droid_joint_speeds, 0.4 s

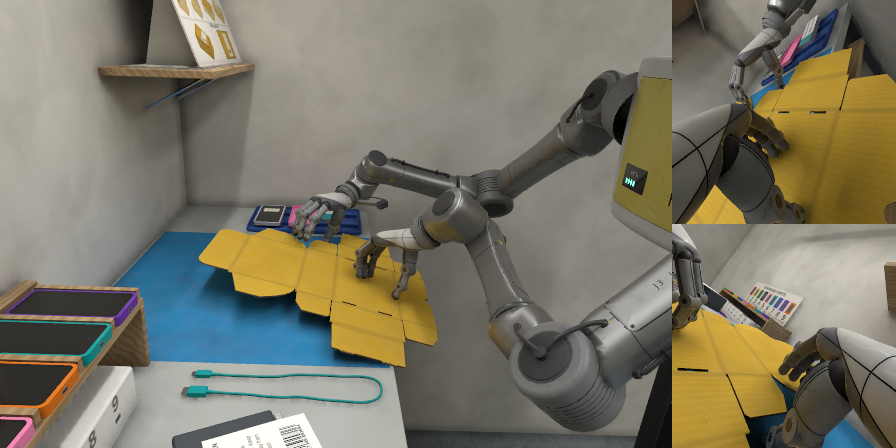R joints 17 42 -3 92 100 -53 -56, 672 -314 891, 38 49 -79, 48 62 62, 66, tips 12 10 134, 25 92 135, 6 93 135, -11 93 131. L joints 42 11 -70 107 5 -75 42, 525 -160 868, 25 -1 -97, -67 72 -18, 66, tips 12 -9 134, 25 -92 136, 6 -92 135, -11 -93 131. Torso joints 746. Base. Camera 633 731 1316, -1 -94 -34, -100 0 3

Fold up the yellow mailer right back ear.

[0.00, -0.04, -0.05, 0.08, -0.08, 0.07, 0.08, 0.36, 0.000, 0.000, 0.000, 0.000, 0.000, 0.000, 0.000, 0.000, 0.000, 0.000, 0.000, 0.000, 0.04, -0.01, 0.09, -0.01, 0.25, -0.05, -0.04, 0.36, 0.000, 0.000, 0.000, 0.000, 0.000, 0.000, 0.000, 0.000, 0.000, 0.000, 0.000, 0.000, 0.000, 0.000, 0.000, 0.000]
